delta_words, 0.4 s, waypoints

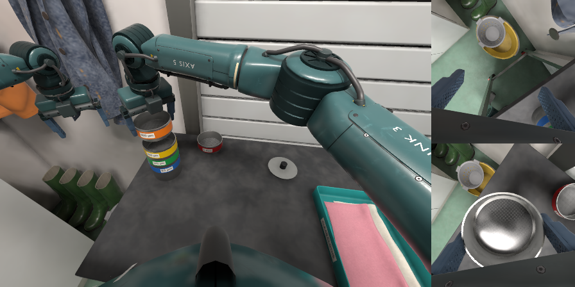R -177 284 388, -15 97 19, 77 -1 64, 101. L -410 324 420, -7 99 10, 87 1 50, 110. Base. Head 0 43. Camera 493, 0 68 73, 100 0 0

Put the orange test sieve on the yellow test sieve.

R right 1 down 4 tipaway 0 close 10 L right 0 B500500500 E500499
